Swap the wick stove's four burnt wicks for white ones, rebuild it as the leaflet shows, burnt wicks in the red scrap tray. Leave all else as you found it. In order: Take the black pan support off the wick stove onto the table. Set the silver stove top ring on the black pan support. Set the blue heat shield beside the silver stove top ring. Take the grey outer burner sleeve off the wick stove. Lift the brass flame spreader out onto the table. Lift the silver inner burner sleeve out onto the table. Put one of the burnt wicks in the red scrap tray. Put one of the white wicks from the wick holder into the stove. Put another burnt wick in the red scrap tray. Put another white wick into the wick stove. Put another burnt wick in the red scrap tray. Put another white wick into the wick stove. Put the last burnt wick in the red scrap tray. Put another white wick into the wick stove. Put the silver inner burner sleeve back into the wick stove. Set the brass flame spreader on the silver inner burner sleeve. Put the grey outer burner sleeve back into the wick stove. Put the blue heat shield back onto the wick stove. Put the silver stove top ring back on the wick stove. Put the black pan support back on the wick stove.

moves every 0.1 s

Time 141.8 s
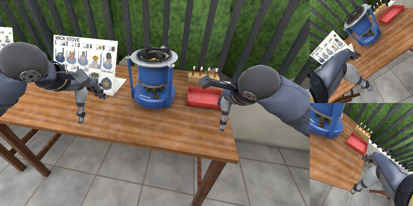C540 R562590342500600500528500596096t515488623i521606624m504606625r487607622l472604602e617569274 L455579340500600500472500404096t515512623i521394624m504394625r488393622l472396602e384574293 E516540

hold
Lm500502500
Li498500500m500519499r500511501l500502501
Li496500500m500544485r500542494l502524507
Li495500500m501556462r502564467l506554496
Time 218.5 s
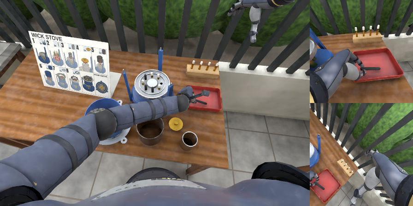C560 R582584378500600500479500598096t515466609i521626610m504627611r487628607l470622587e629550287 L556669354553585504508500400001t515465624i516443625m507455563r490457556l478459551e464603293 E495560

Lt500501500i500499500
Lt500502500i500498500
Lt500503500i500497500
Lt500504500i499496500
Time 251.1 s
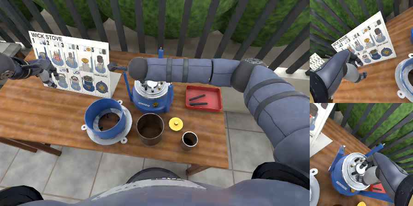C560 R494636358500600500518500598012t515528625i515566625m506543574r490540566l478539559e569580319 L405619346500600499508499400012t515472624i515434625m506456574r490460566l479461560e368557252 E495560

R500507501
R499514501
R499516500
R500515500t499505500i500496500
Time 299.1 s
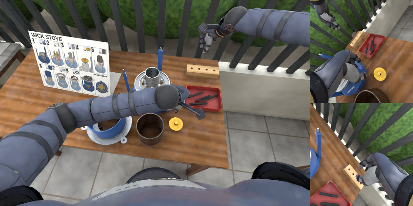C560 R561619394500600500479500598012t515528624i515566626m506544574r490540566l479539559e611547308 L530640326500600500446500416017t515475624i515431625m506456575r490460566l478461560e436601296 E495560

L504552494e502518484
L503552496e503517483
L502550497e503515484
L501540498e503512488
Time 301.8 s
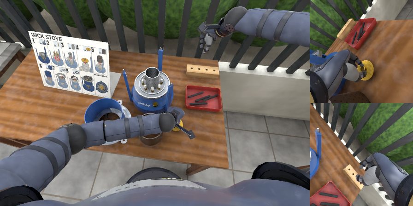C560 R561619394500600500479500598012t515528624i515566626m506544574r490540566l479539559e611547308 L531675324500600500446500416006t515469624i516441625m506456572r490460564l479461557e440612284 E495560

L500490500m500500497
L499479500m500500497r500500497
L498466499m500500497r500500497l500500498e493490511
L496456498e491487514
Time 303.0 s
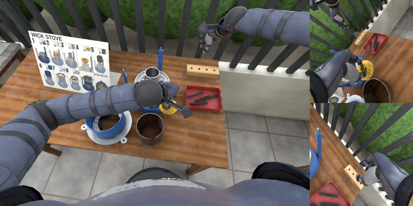C560 R561619394500600500479500598012t515528624i515566626m506544574r490540566l479539559e611547308 L517624324501600500446500416006t515468624i516441625m507455563r490459557l478459551e425595297 E495560

L483463527
L485470534
L486480541
L486487546
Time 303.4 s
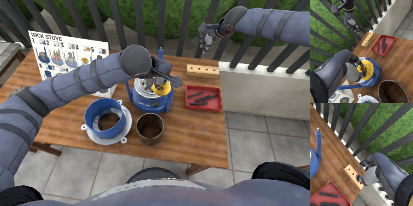C560 R561619394500600500479500598012t515528624i515566626m506544574r490540566l479539559e611547308 L510611338500600500446500416006t515468624i516441625m507455563r490458556l478458550e421587302 E495560

L486494550
L486500551
L485509548
L486516542
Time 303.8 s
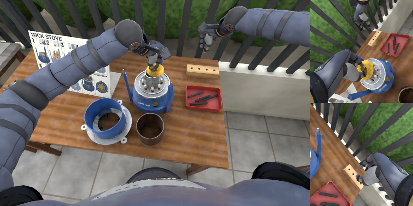C560 R561619394500600500479500598012t515528624i515566626m506544574r490540566l479539559e611547308 L504611359500600499446499416006t515468624i516441625m507455563r490458556l478458550e421583304 E495560

L490521528
L495522514
L498515504e499503497
L499505500
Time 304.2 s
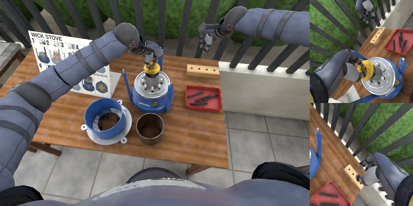C560 R561619394500600500479500598012t515528624i515566626m506544574r490540566l479539559e611547308 L501619367500600499446499416006t515468624i516441625m507455563r490458556l478458550e422585303 E495560

hold
hold
hold
hold
hold
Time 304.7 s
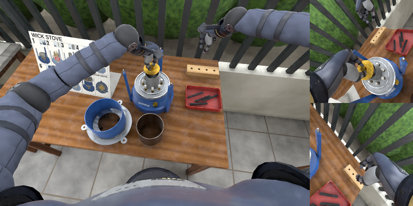C560 R561620394500600500479500598012t515528624i515566626m506544574r490540566l479539559e611547308 L501620367500600500446500416006t515468624i516441625m507455563r490458556l478458550e421585303 E495560

L501502499501500500500
L502504499
L502504500501500500500
L501503500
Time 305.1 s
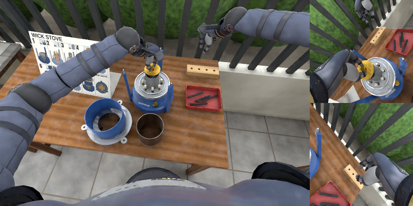C560 R561620394500600500479500598012t515528624i515566626m506544574r490540566l479539559e611547308 L502621367500600501446501416006t515468624i516441625m507455563r490458556l478458550e422585303 E495560

L500504500
L499506499
L499507499
L500507500
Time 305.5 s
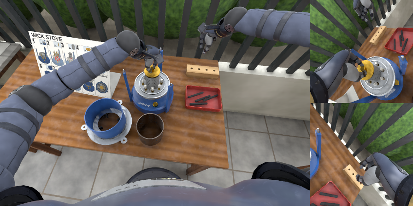C560 R561620394500600500479500598012t515528624i515566626m506544574r490540566l479539559e611547308 L502624367500600501446501416006t515468624i516441625m507455563r490458556l478458550e422587302 E495560

L500506500
L500506500
hold
L500501500
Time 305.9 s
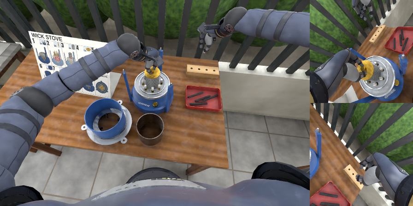C560 R561620394500600500479500598012t515528624i515566626m506544574r490540566l479539559e611547308 L502626367500600501446501416006t515468624i516441625m507455563r490458556l478458550e422588301 E495560

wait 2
L500501500t501494498i501506498
L500502500t501500500i500501500
Lt500501500i500498500
Lt500502500i500497500
Lt500503500i500496500
Lt500507500i499491500m500500502r500501502l500501501
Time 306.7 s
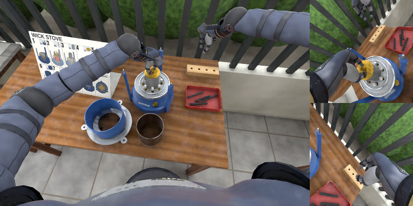C560 R561620394500600500479500598012t515528624i515566626m506544574r490540566l479539559e611547308 L502626367500600501446501416009t515471624i516439625m507455563r490458556l478458550e422588301 E495560

Lt500508500i499490500m500503504r500503503l501502505
Lt500508500i499490500m500500505r500501506l500501504
L500499500t499506500m500500506r500501504l501502504
L500491499t499505501m499500506r500500503l500501504
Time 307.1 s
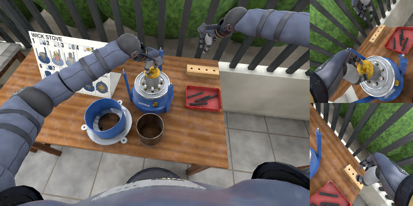C560 R561620394500600500479500598012t515528624i515566626m506544574r490540566l479539559e611547308 L502626367500600501446501416023t515479624i515428625m507456569r490460561l478460555e422588301 E495560

L500482498t500501501i500498500m499500506r500500503l500500502
L499481491500503500500t500507502i500492502m500501505l500500502
L499487481500506500500t500520501i500482502m500500502r500500502l501500502
L499499467500508500500t500528499i500471499m500500501r500500502
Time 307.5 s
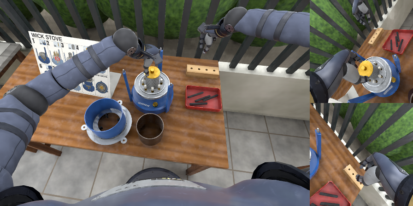C560 R561620394500600500479500598012t515528624i515566626m506544574r490540566l479539559e611547308 L502619361500600501441501419042t515492626i515414627m506457574r490460564l479461558e419586301 E495560

L499510457499510500500t500524497r500500502
L498517452499512500500t500515497i500485497l500500501e478510483
L498520452499512500500e479509482
L499521453499512500500
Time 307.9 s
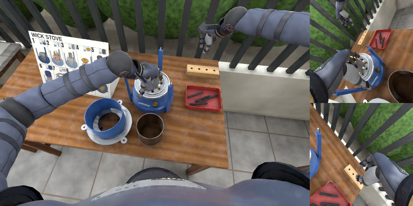C560 R561619394500600500479500598012t515528624i515566626m506544574r490540566l479539559e611547308 L501627341500600501429501430072t515512623i515395624m506456574r490460566l479461559e411590294 E495560

L499522453499512500500
L499524454500512500500
L499524455500512500500
L499526457499512500500
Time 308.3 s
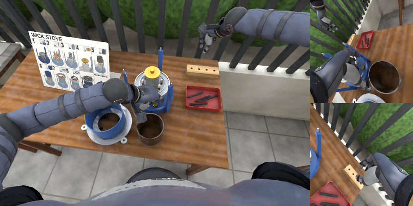C560 R561620394500600500479500598012t515528624i515566626m506544574r490540566l479539559e611547308 L500637321500600501417501444072t515513623i515394623m506456574r490460566l479461560e404595285 E495560

L499528461499511500500
L499525472499509500500
L499520484499506500500
L499512493500503500500
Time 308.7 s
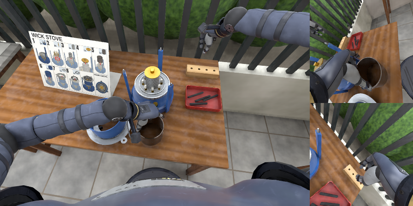C560 R561620394500600500479500598012t515528624i515566626m506544574r490540566l479539559e611547308 L500647311500600500411500454072t515513623i515394623m506456574r490460566l479461560e401599279 E495560

L500504498500501500500
hold
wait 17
Lt500501500i501499500m500500501
Lt501506498i502492497m499496512r500500506l500500501
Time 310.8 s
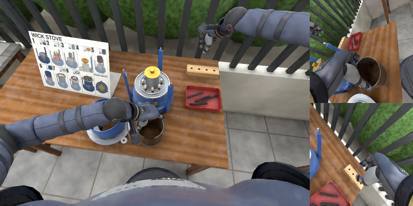C560 R561620394500600500479500598012t515528624i515566626m506544574r490540566l479539559e611547308 L500647311500600500411500454072t515513623i515394623m506456574r490460566l479461560e401599279 E495560

Lt500514493i504488494m498473535r498491529l501501514
Lt502519488i505482488m498435538r496456548l497480540
Lt504519486i504484488m499421522r496422537l492438540
Lt500511489i502490491m500441502r498419511l489416511
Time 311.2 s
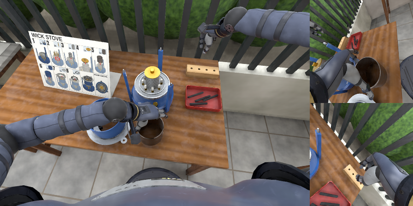C560 R561620394500600500479500598012t515528624i515566626m506544574r490540566l479539559e611547308 L500647311500600500411500454096t517531612i520377613m504401617r486423614l476444599e401599279 E495560

Lt501505494i501493494r501454494l492433486
Lt497501498m500489495r502484493l499472483
Lr501492495l501491491
L500505500t498499501i500502502m500498500r501496499l501498498
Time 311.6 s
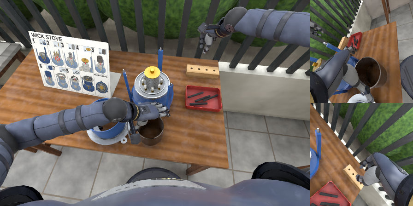C560 R561620394500600500479500598012t515528624i515566626m506544574r490540566l479539559e611547308 L500647311500600500411500454096t516536607i521370607m504371609r487375607l470378587e401599279 E495560

L499513500t499496503i500505503m500502502
L499519500t500499500i500503501m500501500
L499521500t500495504i500504502m500502501
L500519500t500497504i500503503m500505504r500505504l502504505
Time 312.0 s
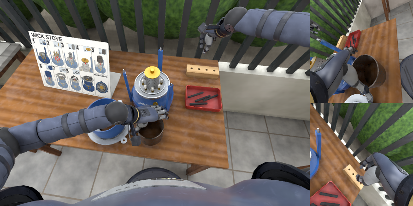C560 R561620394500600500479500598012t515528624i515566626m506544574r490540566l479539559e611547308 L500654311500600500411500454096t515534608i521374610m504372610r488372607l470377586e401601277 E495560

L500514500t500497503i500502503m500504504
L500508500t500498503i500503503m500504504r500505504l502504505
Lt500497502i500504504m500505504r500505504l501504504
Li500505504m500505504r500505504l501505504
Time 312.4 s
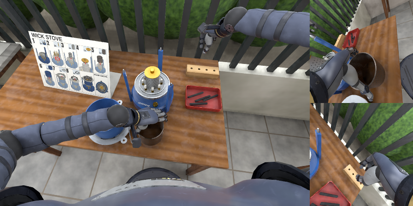C560 R561620394500600500479500598012t515528624i515566626m506544574r490540566l479539559e611547308 L500658311500600500411500454096t515529613i521378614m504377615r488378612l472382592e402602276 E495560

L500500500t500497501i500505504m500505504r500505504l500505505
Lt500497501i501507504m500505503r500505504l500505504
Lt500497502i501507504m500505503r500505503l499506504
Lt500496503i500506504m500505503r500506503l500504503
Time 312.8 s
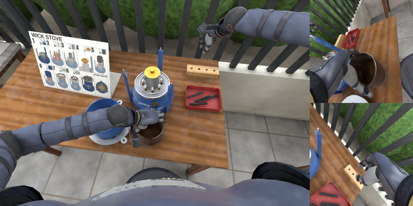C560 R561620394500600500479500598012t515528624i515566626m506544574r490540566l479539559e611547308 L500658311500600500411500454096t515526615i521384618m504383619r488384616l472389597e402602276 E495560

Lt500496503i500499500m500504503r500506503l500505504
Lt500495503i500499499m500504503r500505503l500505503
Lt500498502m500505503r500504503l500505503
Lt501500500i500503501m500501500r500503502l500501501
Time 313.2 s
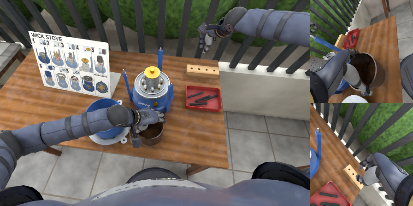C560 R561620394500600500479500598012t515528624i515566626m506544574r490540566l479539559e611547308 L500658311500600500411500454096t515522618i521385619m504387622r488390620l472396602e402602276 E495560

Lt501492503i500507503m500503500r500502501
Lt500482505i499511505m500505500r500505501
Lt500476506i499513504m500507501r500505501
Lt499479505i499513504m500508501r500506502
L500496500t498481504i500514504r500506502
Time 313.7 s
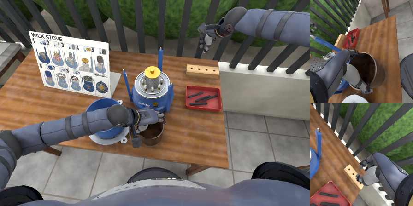C560 R561620394500600500479500598012t515528624i515566626m506544574r490540566l479539559e611547308 L500658311500600500411500454096t516517620i521387620m504387622r487390620l472395602e402602276 E495560

L501487500m501509502r501506502e497494506
L501473501t497482504m501510502r501507502
L500461501
L500452502t496483504i499515505r501508502
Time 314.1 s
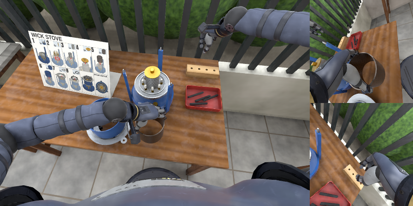C560 R561619394500600500479500598012t515528624i515566626m506544574r490540566l479539559e611547308 L500645311500600500411500454096t516517620i522387620m504387622r488390621l472395602e401598279 E495560

L500447505
L501446508
L501447512
L501448516t495482504i499514505r501506502
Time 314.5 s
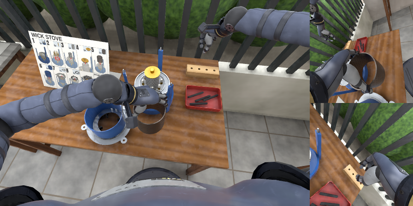C560 R561619394500600500479500598012t515528624i515566626m506544574r490540566l479539559e611547308 L500622315500600500411500454096t516518620i521388620m504388622r488390621l472395602e401590287 E495560

L501450521
L501453526
L501456531
L501460536
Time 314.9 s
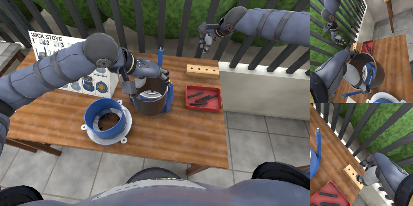C560 R561619394500600500479500598012t515528624i515566626m506544574r490540566l479539559e611547308 L500603327500600500411500454096t514518620i522387620m504387622r488390620l472395602e404579296 E495560

L502464541
L502469545e514477518
L502474548e516479517
L502481549t498483504r501508502e518483515
